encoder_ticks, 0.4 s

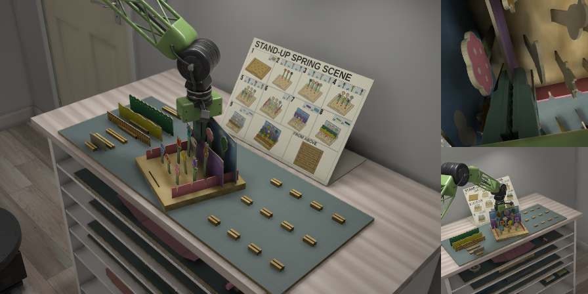R joints 1 56 72 0 53 45, 1049 -25 83, 0 0 -100, -72 -69 0, 2. Torso joints 696. Base. Camera 1442 -1122 806, -25 81 -53, 95 30 1
2064,2681,2865,2046,2646,2560,2,696,0,0,2048

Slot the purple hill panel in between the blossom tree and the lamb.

2064,2681,2866,2045,2645,2566,17,696,0,0,2048
